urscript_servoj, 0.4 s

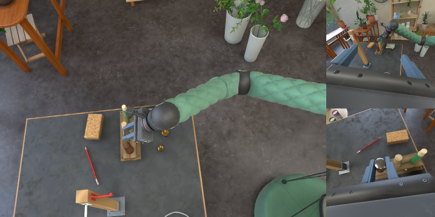R joints 57 28 -37 103 -147 89 34, 933 -151 1056, 72 10 -68, 14 -99 0, 25. L joints 62 70 -34 124 -68 43 -33, 669 254 1287, 47 -85 -23, -86 -38 -34, 110. Torso joints 609. Camera 692 138 1975, 12 -39 -91, -99 -11 -8
servoj([0.9908, 0.4875, -0.6510, 1.7970, -2.5728, 1.5553, 0.5872]) # right
rq_move(197) # right
servoj([1.0830, 1.2268, -0.5946, 2.1685, -1.1817, 0.7531, -0.5687]) # left
rq_move(0) # left
set_torso([0.609])

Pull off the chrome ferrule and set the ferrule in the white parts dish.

servoj([0.9029, 0.6130, -0.5728, 1.9082, -2.5043, 1.5466, 0.5626]) # right
rq_move(255) # right
servoj([1.0839, 1.2263, -0.5939, 2.1664, -1.1800, 0.7548, -0.5695]) # left
set_torso([0.608])
